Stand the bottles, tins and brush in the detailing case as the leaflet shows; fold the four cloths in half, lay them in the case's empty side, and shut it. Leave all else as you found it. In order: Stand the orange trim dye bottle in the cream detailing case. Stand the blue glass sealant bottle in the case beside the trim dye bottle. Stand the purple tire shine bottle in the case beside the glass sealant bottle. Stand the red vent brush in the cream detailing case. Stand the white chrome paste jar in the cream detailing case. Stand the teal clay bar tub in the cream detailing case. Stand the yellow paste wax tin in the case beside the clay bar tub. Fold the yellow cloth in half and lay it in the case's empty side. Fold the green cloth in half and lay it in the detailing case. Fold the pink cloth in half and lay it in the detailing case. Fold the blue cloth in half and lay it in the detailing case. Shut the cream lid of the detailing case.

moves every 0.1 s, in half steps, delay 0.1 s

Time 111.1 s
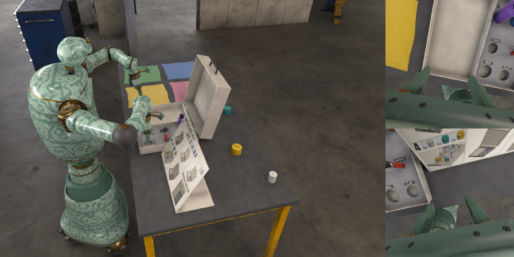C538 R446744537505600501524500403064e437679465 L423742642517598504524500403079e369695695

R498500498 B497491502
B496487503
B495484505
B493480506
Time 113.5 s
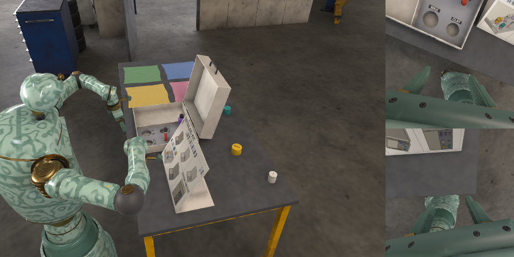C538 R450744456505600502542500409064e456679381 L408742555516598507542500409079e345695595

B482446515
B482447515
B483448515
B483450514
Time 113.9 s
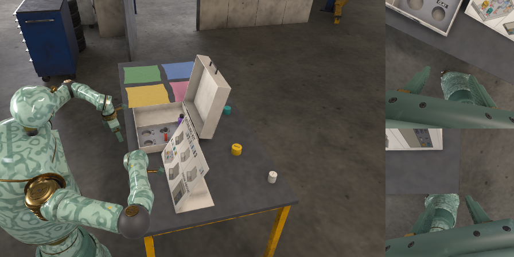C538 R453744440505600503545500411064e461679367 L407742537516598508545500411079e342695577

B484451514
B484453513
B485455512
B486458512
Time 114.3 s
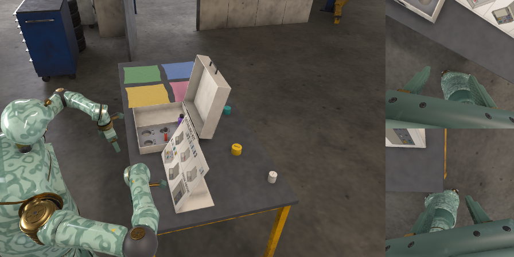C538 R457744420505600503549500413064e469679346 L407742515515598509549500413079e340695550

B487461511
B488463510
B489466509
B489469509
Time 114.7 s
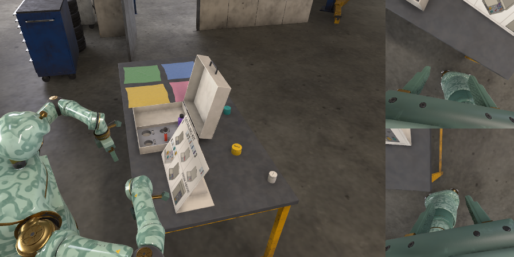C538 R461744407504600503552500415064e475679334 L407742500515598509552500415079e340695533

B490472508
B492475507
B493479506
B494483505
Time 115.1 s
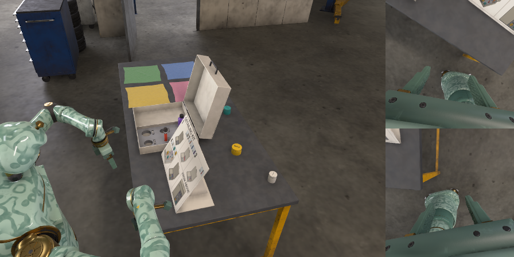C538 R463744398504600503554500416064e478679325 L408742490515598509554500416079e339695522

B495486504
B497490503
B498493502
hold
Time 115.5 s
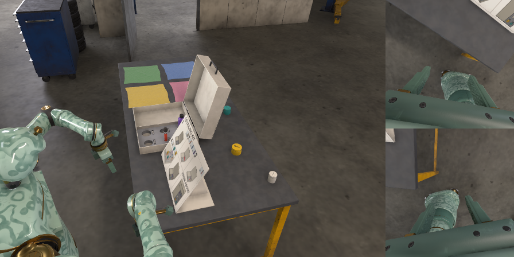C538 R464744393504600503555500416064e480679322 L408741485515598510555500417079e339695517

B500497503
B500493507
B501486514
B501479520
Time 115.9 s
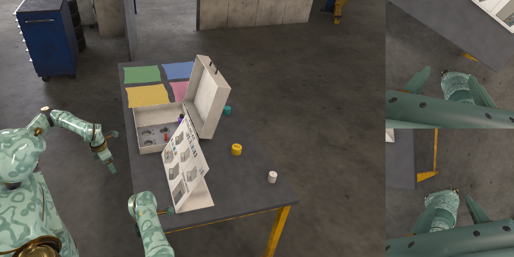C538 R465744393504600503556500417064e482679322 L408742484515598510556500417079e339695516

B502472526
B502467531
B503462537
B504457542
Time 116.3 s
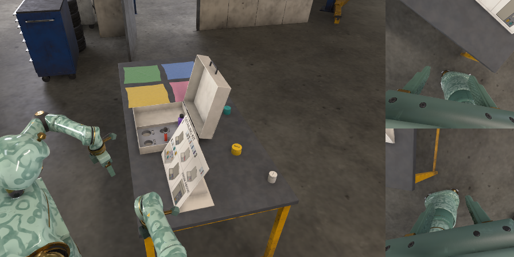C538 R472744392504600503563500422064e496679323 L407742478514598511563500422079e335695502

B504452546
B505449550
B505444554
B506441557
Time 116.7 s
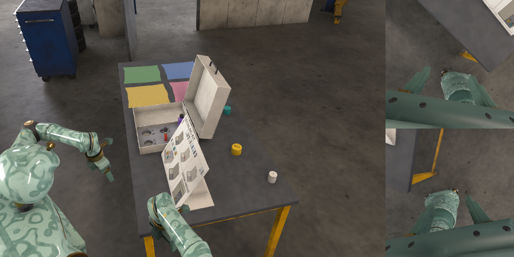C538 R482744392504600504573500431064e517679327 L406742468512598513573500432079e331695481

B506439559
B507437561
B507435563
B507434564
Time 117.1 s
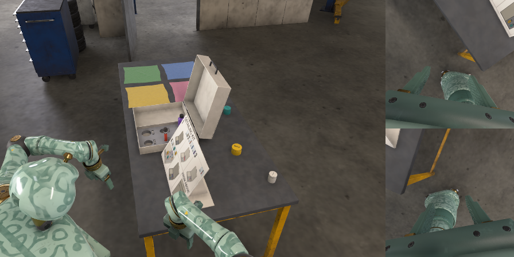C538 R496744394503600504584500445064e542679337 L408742456510598515584500445079e332695455

B507435563
B507435562
B507436562
B506439560
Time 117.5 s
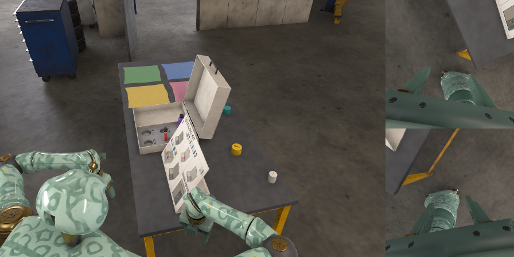C538 R508744399502600505592500460064e560679347 L411742445507598516592500460079e335695435

B506440558
B505443555
B505447552
B505451548
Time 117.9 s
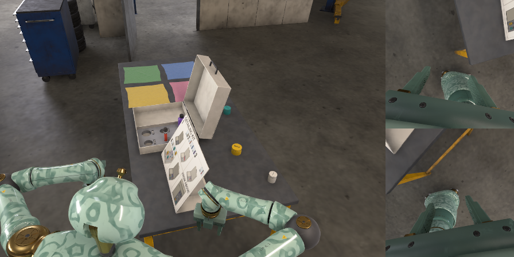C538 R521744406501600505597500478064e583679367 L417742433504598517598500478079e345695406

B504455544
B503460539
B502466533
B502471527
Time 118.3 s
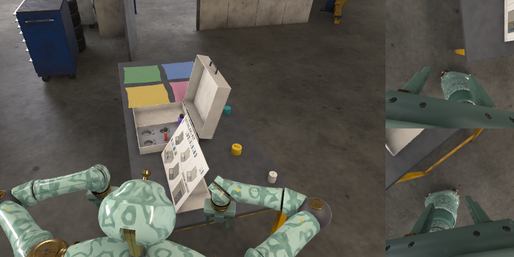C538 R527744411500600505599500489064e592679378 L421742426502598517599500489079e352695394

B502477522
B501483516
B500489510
B500495505
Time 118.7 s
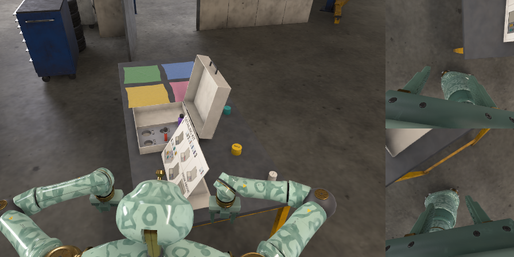C538 R531744415500600505600500496064e598679386 L424742423501598518600500496079e357695386

B501495503
B502490504
B503481508
B504473511
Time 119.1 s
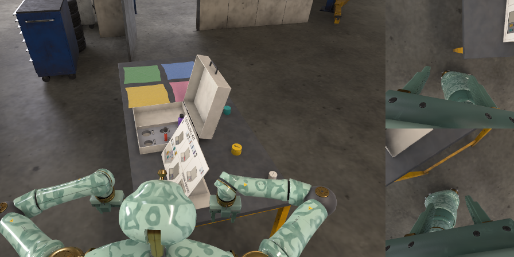C538 R533744416500600505600500497064e602679389 L426742422501598518600500498079e361695384

B506465515
B507458517
B508452520
B509446523
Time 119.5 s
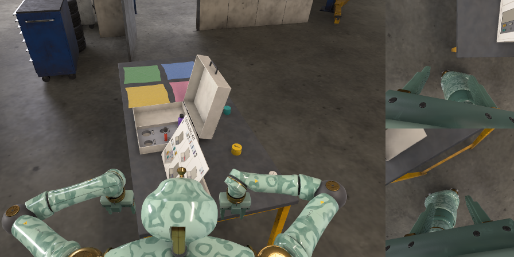C538 R543744420500600505600500501064e611679395 L435742422500598518600500501079e371695381

B510442525
B511438526
B511435527
B512432528
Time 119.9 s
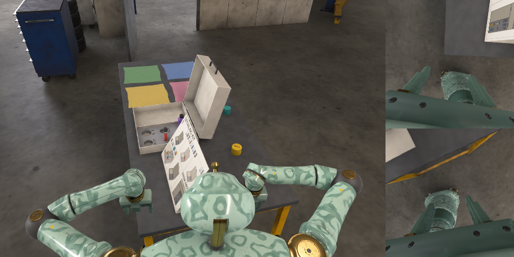C538 R562744429499600505600500509064e635679412 L455742423499598518600500509079e397695377

B512431529
B512431529
B512433528
B512434527
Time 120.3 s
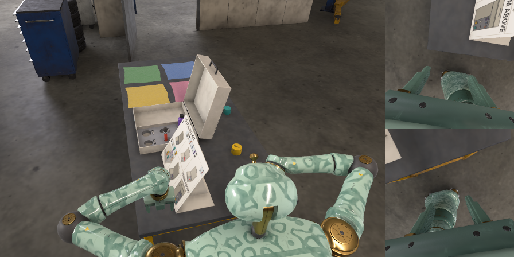C538 R582744441499600505598500518064e656679430 L476742425497598517598500518079e421695374

B511438526
B510441525
B509446523
B508451520
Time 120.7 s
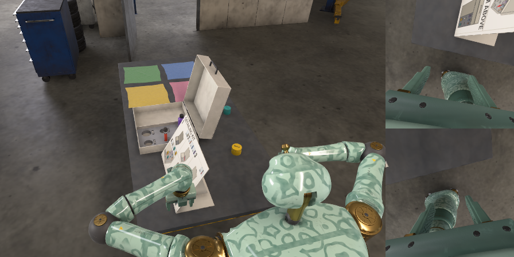C538 R597744451499600505597500524064e669679442 L492742428496598517597500524079e438695374

B507458517
B506465515
B504473512
B503480509
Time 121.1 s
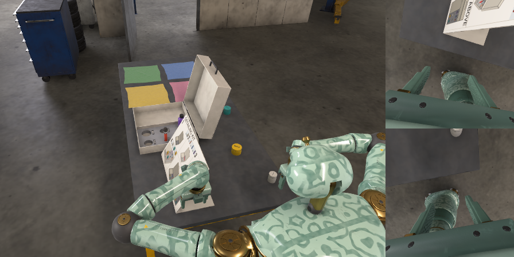C538 R608744460498600505596500529064e681679455 L504742432495598517596500529079e454695375

B502488505
hold
hold
hold
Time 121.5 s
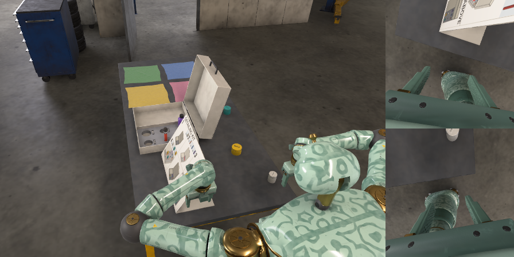C538 R611744463498600505595500531064e684679459 L508742433495598517595500531079e458695375

hold
hold
hold
hold
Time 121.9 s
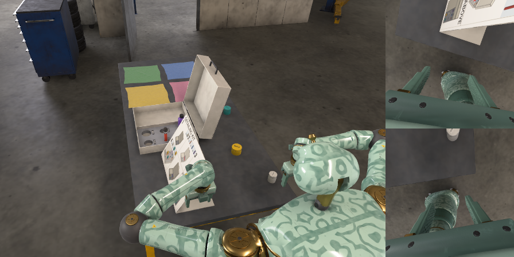C538 R611744463498600505595500531064e684679459 L508742433495598517595500531079e458695375

R501504511
R501510527
R500518552498500499500
R500524573496498499500
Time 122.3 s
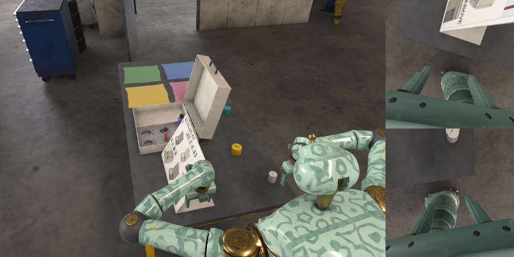C538 R611745466498600505595500531064e684680459 L508742433495598517595500531079e458695375

R500530587
R501532592498498499500
R501532592
R499532591498500499500
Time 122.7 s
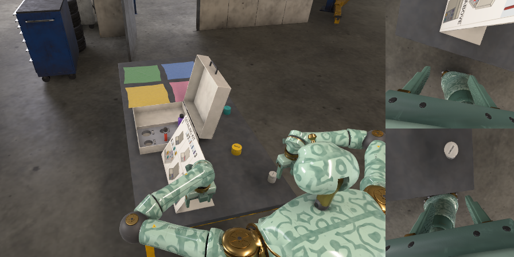C538 R611752485499600502595500532064e679683462 L508742433495598517595500531079e458695375

R500536589498500499500
R500540581498498499500
R498552566
R495560548
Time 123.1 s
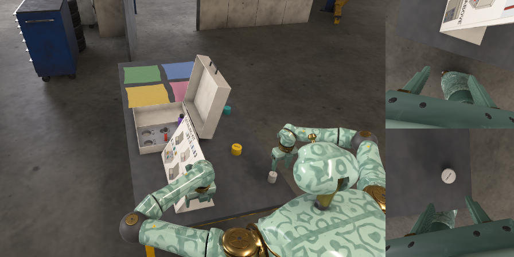C538 R611760503500600499594501533064e670688466 L508742433495598517595500531079e458695375

R495552532
R497536518
R498518508
hold
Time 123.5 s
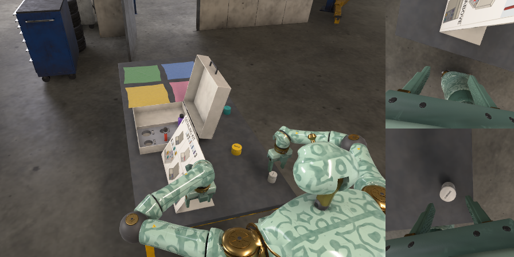C538 R610769509500600500594500533064e666693467 L508742433495598517595500531079e458695375

hold
hold
R498506499
R498514499501500498500
R496528499
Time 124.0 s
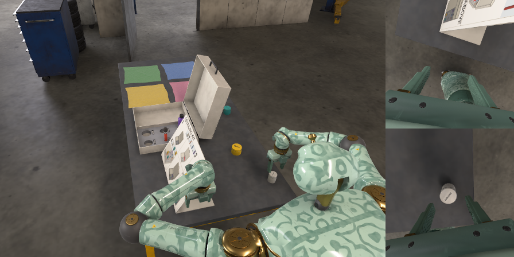C538 R610771509500600500594500533064e665694467 L508742433495598517595500531079e458695375

R496540499500500500497
R496546499
R498544499
R500532500
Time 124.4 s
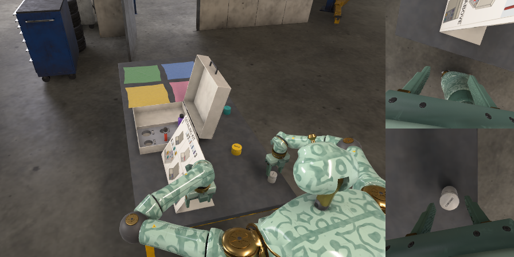C538 R609780509500600500594500533061e662699467 L508742433495598517595500531079e458695375

R500520500
R500508500
hold
hold
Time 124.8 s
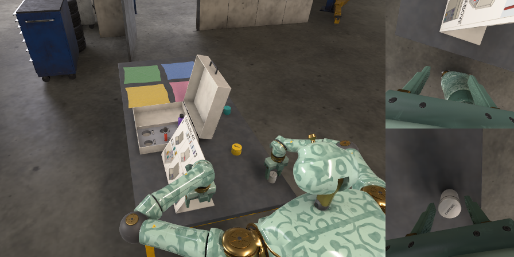C538 R609784509500600500594500533061e661701467 L508742433495598517595500531079e458695375

hold
R500500500500500500496
hold
R501500498500500500496
R501498498
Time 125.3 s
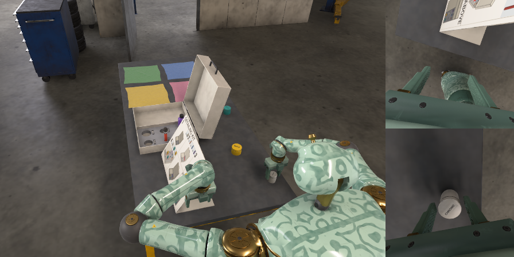C538 R609784510500600500594500533057e661701467 L508742433495598517595500531079e458695375

R501498498500500500496
R500498500
R500500500500500500496
hold
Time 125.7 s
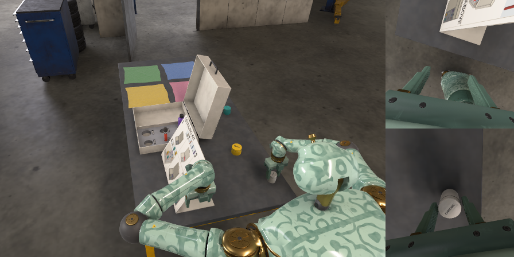C538 R609784510500600500594500533046e661701467 L508742433495598517595500531079e458695375

R501498498500500500496
hold
R500498500500500500496
R500500500
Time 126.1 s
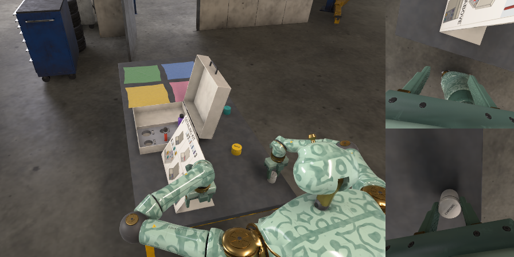C538 R609784510500600500594500533041e661701467 L508742433495598517595500531079e458695375

R500500500500500500496
R501500498500500500505
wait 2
R501486496
R500470492
R500444485
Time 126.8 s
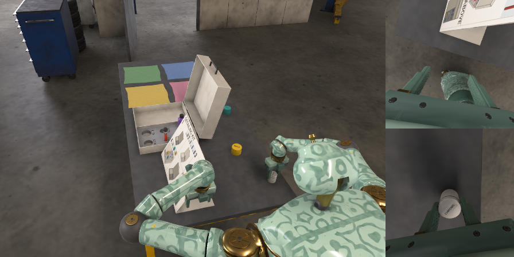C538 R609782509500600500594500533041e661700467 L508742433495598517595500531079e458695375

R500424477
R502420463500502500500
R502428447500506500500
R501442430500508500500
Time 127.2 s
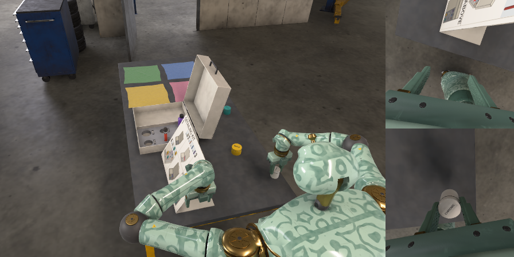C538 R609766501500600501595500531041e669690466 L508742433495598517595500531079e458695375

R500452417500510500500
R501458409498512499500
R501458407498512499500
R502460405498512499500
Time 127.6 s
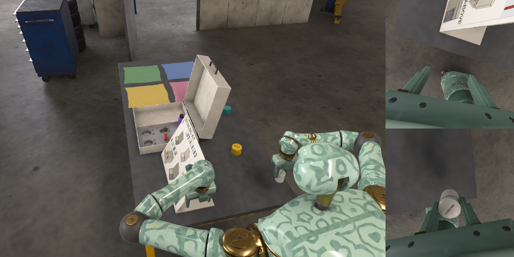C538 R610758486500600501597500525041e676686464 L508742433495598517595500531079e458695375

R501460407498512499500
R500462411498512499500
R500464417498512499500
R501472436498508499500
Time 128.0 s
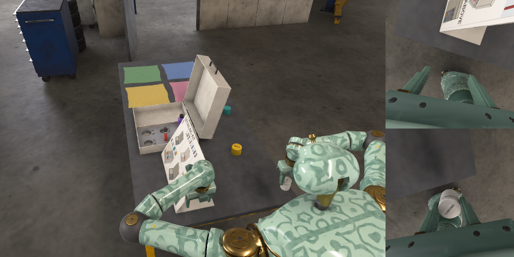C538 R610750467500600501599500516041e681683461 L508742433495598517595500531079e458695375

R501482459498506499500
R500490479
hold
hold
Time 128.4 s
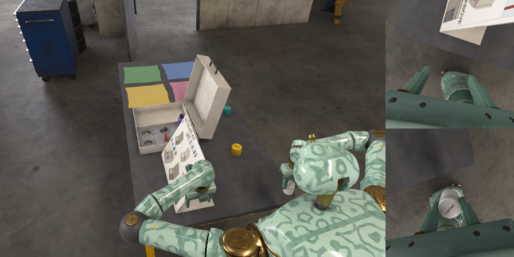C538 R610747460500600500599500513041e681681461 L508742433495598517595500531079e458695375

hold
B500501499
B499505498
B499511496
B498517493
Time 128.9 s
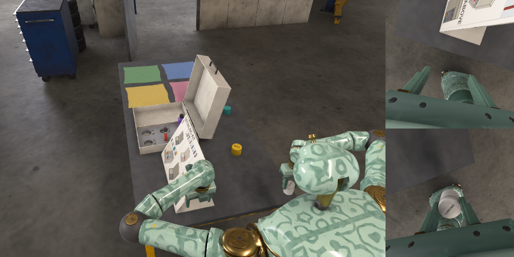C538 R610747460500600500599500512041e681681460 L508742433495598517595500531079e458695375

B497523491
B496528488
B496533486
B496537484
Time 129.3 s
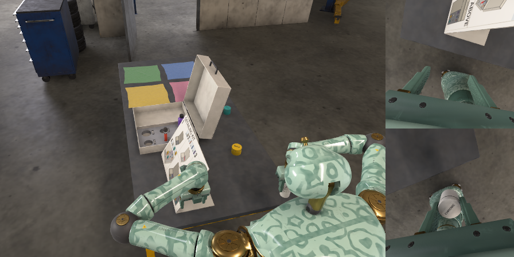C538 R604747455500600500600500510041e675681454 L501742431495598517596500528079e450695374

B495542483
B494546481
B494550480
B494552479
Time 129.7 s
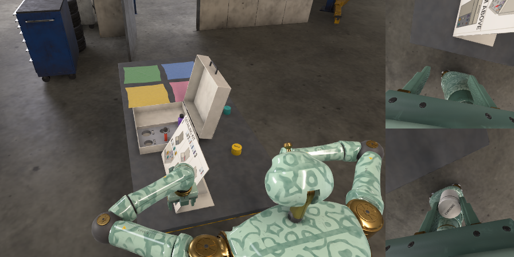C538 R593747447500600500600500505041e664681442 L489742428496598517597500524079e435695374

B494555477
B494556477
B493558476
B493558476
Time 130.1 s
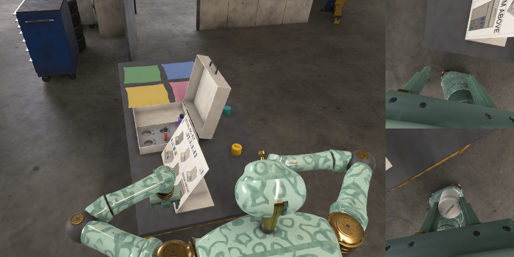C538 R576747436500600500600500497041e645681425 L471742425497598517599500516079e411695376

B493558476
B494557477
B494556477
B494554478
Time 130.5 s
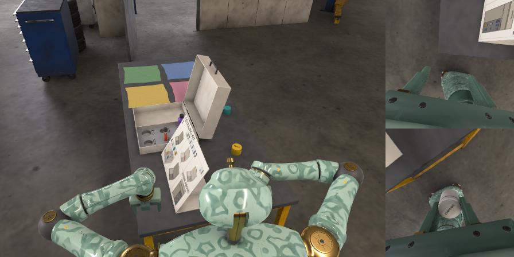C538 R559747427500600500600500490041e627681411 L454742423499598518600500509079e390695378

B494552478
B494548480
B494545482
B495541484
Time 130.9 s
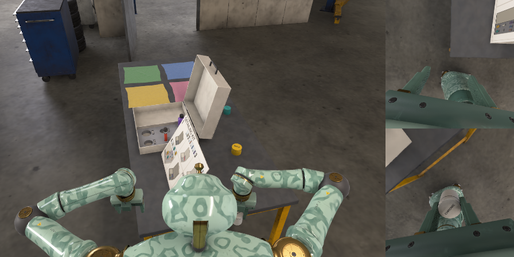C538 R546747421501600500599499485041e615681402 L440742423500598518600500504079e377695381

B496537485
B496532486
B497527488
B497521491
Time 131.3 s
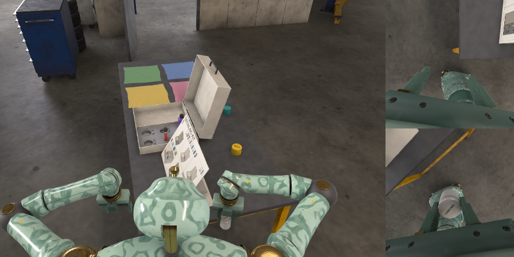C538 R533747416501600500598499480041e600681393 L428742423501598518600500499079e361695385

B498516494
B499510496
B500504498
B500503497
